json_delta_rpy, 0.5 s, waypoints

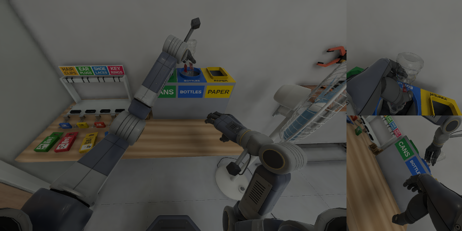R 441 -179 915, 57 0 -82, 67 57 47, 80, tips 15 0 124, 21 94 125, 4 94 125, -13 94 122, -27 93 108. L 745 -89 1109, 51 -64 -58, -84 -52 -17, 37, tips 16 -20 124, 21 -70 125, 4 -75 125, -12 -74 121, -28 -90 109. Base. Head 0 42. Camera 117 -1 1292, 74 0 -67, 0 -100 0

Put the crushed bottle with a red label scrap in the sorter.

{"right": {"position": {"x": -0.1, "y": 0.6, "z": -0.4}, "thumb": {"thumb_x": 0.3, "thumb_y": -0.2, "thumb_z": -0.1}, "index": {"index_x": -0.1, "index_y": -0.5, "index_z": -0.1}, "middle": {"middle_x": 0.0, "middle_y": -0.4, "middle_z": 0.0}, "ring": {"ring_x": 0.0, "ring_y": -0.1, "ring_z": 0.0}, "little": {"little_x": -0.5, "little_y": 1.9, "little_z": -0.8}}, "left": {"position": {"x": -0.6, "y": -0.8, "z": -8.3}, "rotation": {"roll": 0.5, "pitch": 0.0, "yaw": -0.1}, "grip": 0.23, "thumb": {"thumb_x": 0.5, "thumb_y": -7.4, "thumb_z": -0.8}, "index": {"index_x": -0.3, "index_y": 3.9, "index_z": -0.8}, "middle": {"middle_x": 0.3, "middle_y": 4.7, "middle_z": -1.1}, "ring": {"ring_x": -0.8, "ring_y": -0.6, "ring_z": 0.7}, "little": {"little_x": 0.7, "little_y": 0.2, "little_z": -0.1}}, "base": {"forward": -0.4, "left": -0.3, "turn_left": 0.0}, "head": {"pan": -0.9, "tilt": -0.9}}
